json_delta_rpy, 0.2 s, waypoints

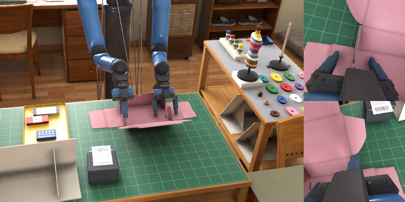R 753 -115 90, 67 1 -74, 1 -100 0, 0. L 678 104 21, 57 1 -82, 2 -100 0, 93. Base. Camera 2184 -420 1190, -79 23 -57, 24 97 6

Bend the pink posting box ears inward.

{"right": {"position": {"x": -22.8, "y": 0.0, "z": 2.4}, "rotation": {"roll": 0.0, "pitch": 6.0, "yaw": 0.0}}, "left": {"position": {"x": -2.8, "y": 0.2, "z": -10.3}, "rotation": {"roll": 0.1, "pitch": 0.8, "yaw": 0.1}, "grip": 1.00}, "base": {"forward": -0.2, "left": 0.0, "turn_left": 0.0}}
